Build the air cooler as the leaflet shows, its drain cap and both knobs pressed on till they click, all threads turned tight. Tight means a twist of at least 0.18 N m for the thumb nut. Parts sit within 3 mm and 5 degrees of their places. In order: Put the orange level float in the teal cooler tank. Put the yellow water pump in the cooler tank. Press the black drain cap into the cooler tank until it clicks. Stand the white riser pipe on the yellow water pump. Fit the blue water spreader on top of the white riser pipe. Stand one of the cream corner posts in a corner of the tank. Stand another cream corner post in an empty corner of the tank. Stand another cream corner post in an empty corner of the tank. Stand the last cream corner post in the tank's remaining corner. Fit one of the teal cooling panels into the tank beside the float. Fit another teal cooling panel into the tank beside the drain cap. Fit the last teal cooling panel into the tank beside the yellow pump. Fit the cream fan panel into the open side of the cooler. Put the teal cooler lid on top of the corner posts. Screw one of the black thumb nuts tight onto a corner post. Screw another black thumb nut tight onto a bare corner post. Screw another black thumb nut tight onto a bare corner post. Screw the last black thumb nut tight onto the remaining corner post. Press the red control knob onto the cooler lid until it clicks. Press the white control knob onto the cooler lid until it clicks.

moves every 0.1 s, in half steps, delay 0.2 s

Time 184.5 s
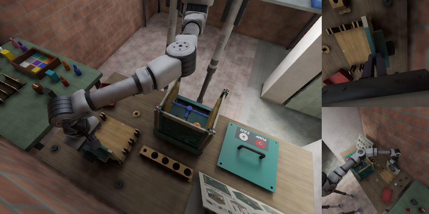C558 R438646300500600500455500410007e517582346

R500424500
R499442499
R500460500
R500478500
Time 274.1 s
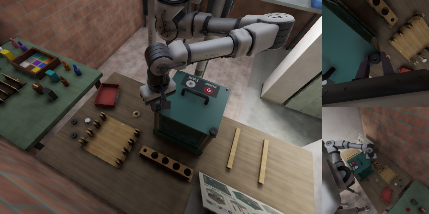C558 R499629329500600499404500473027e585570360

R500500500500622500500
R500500500500622500500
R500500500500624500500
R500500500500624500500
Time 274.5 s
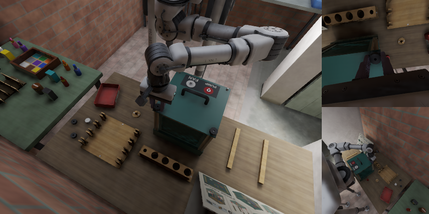C558 R499629329500600499418500557027e585579358

R500500500500622500500e497520494
R500500500500622500500e500500500
R500500500500622500500
R500500500500624500500e501510499
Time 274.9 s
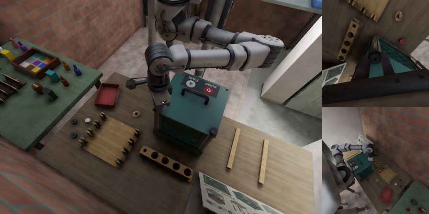C558 R499629329500600499492501600027e585583357

R500500500500624500500e503494503
R500500500500622500500
R500500500500622500500e497508497
R500498500500624500500e497492500
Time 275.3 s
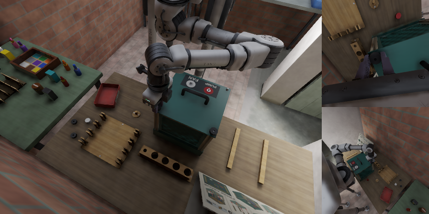C558 R499629329500600499572501570027e585583356

R500498500500624500500
R500498500500622500500e500514497
R500498500500622500500e499490501
R500498500500622500500e499488501
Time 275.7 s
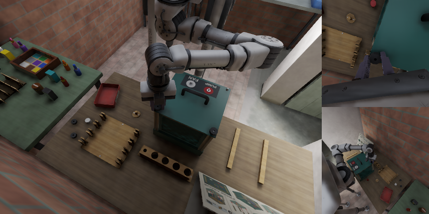C558 R499629329500600499599500489027e585585356

R500498500500624500500
R500498500500616500511
R500498500500574500500
R500498500500530500500
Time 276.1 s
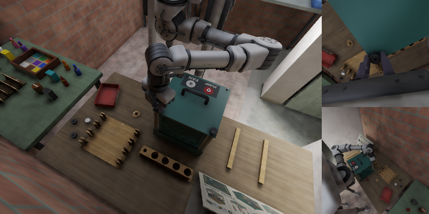C558 R499629329500600499556500417027e585586356

hold
hold
hold
hold
